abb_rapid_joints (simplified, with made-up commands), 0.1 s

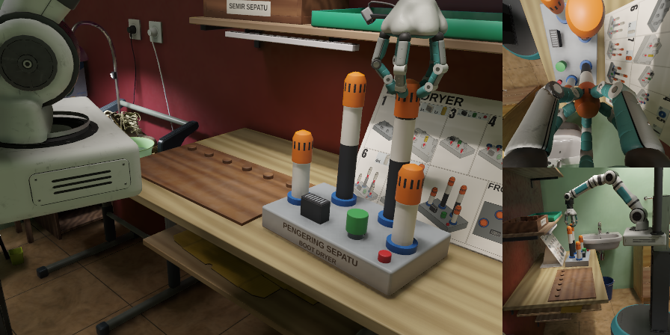R joints 12 29 83 -1 67 34, 647 -122 1082, 1 -1 -100, 71 -71 2, 36, tips 0 -22 145, 23 -7 146, 16 23 145, -16 23 145, -23 -7 145. Torso joints 693. Base. Camera 0 -692 1254, 47 80 -37, 87 -50 1
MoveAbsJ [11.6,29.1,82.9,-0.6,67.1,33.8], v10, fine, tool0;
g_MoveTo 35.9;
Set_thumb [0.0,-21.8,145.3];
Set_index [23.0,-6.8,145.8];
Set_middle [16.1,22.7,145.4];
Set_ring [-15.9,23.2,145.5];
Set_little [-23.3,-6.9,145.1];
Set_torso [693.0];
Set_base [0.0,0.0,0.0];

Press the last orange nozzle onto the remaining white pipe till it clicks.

MoveAbsJ [11.5,29.4,83.1,-0.5,66.7,33.8], v20, fine, tool0;
g_MoveTo 21.3;
Set_thumb [0.0,6.1,126.4];
Set_index [-16.0,5.2,114.8];
Set_middle [-7.9,-11.2,114.5];
Set_ring [8.6,-11.8,115.1];
Set_little [12.8,8.7,117.1];
